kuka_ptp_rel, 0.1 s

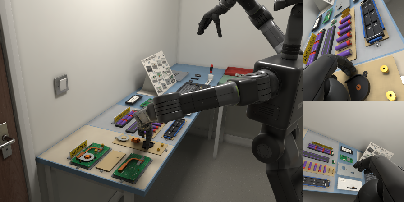R joints 128 14 -72 92 -88 108 -102, 371 7 551, 0 0 -100, 100 0 0, 96, tips 15 -12 123, 21 106 124, 4 106 125, -13 107 122, -28 104 102. L joints 75 62 -106 88 108 -28 -38, 474 305 21, -1 0 -100, -67 74 0, 69, tips 15 -5 124, 23 -88 125, 7 -88 125, -10 -40 66, -22 -39 60. Torso joints 386. Base. Camera -378 1147 725, 65 -66 -37, -70 -71 3

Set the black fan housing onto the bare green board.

L: PTP_REL {A1 -0.10, A2 -0.02, A3 0.04, A4 -0.06, A5 0.06, A6 0.03, A7 -0.10}
L: GRIP(68.4)
